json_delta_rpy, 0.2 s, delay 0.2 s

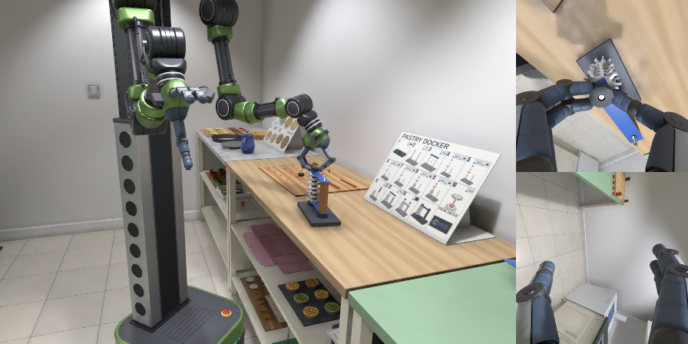R 534 -537 375, 74 -50 -45, 38 -25 89, 126, tips 0 -75 146, 12 74 147, -12 74 147. L 552 118 149, 0 0 -100, 100 -1 0, 21, tips 0 20 129, 12 -19 131, -12 -17 130. Base. Camera 966 -1069 482, -46 85 -26, 88 48 1

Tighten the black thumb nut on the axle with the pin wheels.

{"left": {"position": {"x": -0.4, "y": -0.6, "z": -0.3}, "rotation": {"roll": 0.0, "pitch": 0.0, "yaw": 16.7}, "grip": 0.19, "thumb": {"thumb_x": 0.0, "thumb_y": 4.3, "thumb_z": 0.8}, "index": {"index_x": 0.0, "index_y": -4.1, "index_z": 0.7}, "middle": {"middle_x": 0.0, "middle_y": -4.1, "middle_z": 0.6}}}
